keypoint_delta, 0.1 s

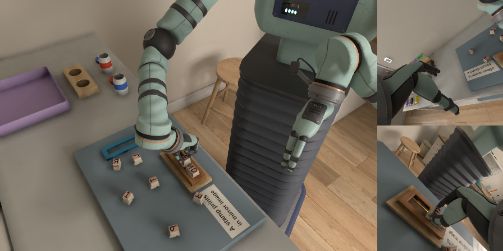R -10 653 514, 0 100 0, 82 0 57, 9, tips 13 23 104, 13 51 105, 5 37 53. L 220 474 394, 0 100 0, 53 0 85, 81, tips 13 10 103, 18 -89 104, 3 -90 105. Base. Camera 735, 0 71 70, 100 0 0

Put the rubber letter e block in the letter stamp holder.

R503501498507500508493500497t502516495i502485494m500500500 L500500500500500500500500500 B500500500
